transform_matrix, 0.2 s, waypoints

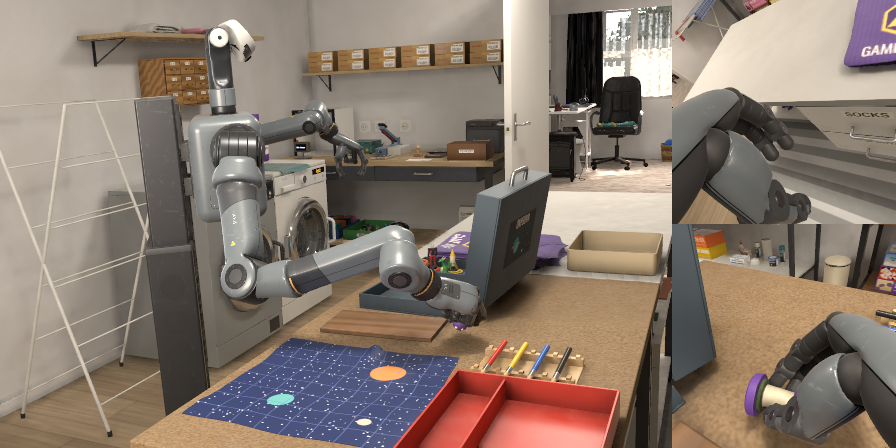R 461 -501 50, 23 59 -78, 93 -37 -1, 16, tips 16 28 124, 25 60 125, 6 61 124, -13 42 57. L 421 449 233, 0 2 -100, -99 -17 -1, 44, tips 17 -16 123, 26 -77 124, 6 -77 124, -13 -41 66. Base. Camera -6 -1910 546, 15 97 -19, 98 -16 -5
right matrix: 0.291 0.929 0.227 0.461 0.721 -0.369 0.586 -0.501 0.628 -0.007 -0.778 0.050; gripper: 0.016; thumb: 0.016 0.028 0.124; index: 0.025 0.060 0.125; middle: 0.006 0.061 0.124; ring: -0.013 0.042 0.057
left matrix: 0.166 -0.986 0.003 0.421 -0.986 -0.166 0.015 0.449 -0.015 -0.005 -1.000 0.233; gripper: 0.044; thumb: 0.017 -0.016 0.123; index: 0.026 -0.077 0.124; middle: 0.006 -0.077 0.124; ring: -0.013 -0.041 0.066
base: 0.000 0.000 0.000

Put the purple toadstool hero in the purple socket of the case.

right matrix: 0.278 0.936 0.217 0.460 0.765 -0.352 0.539 -0.501 0.580 0.016 -0.814 0.051; gripper: 0.001; thumb: 0.018 0.042 0.120; index: 0.024 0.053 0.123; middle: 0.006 0.055 0.122
left matrix: 0.167 -0.986 0.003 0.421 -0.986 -0.167 0.015 0.449 -0.015 -0.005 -1.000 0.233; index: 0.026 -0.076 0.124
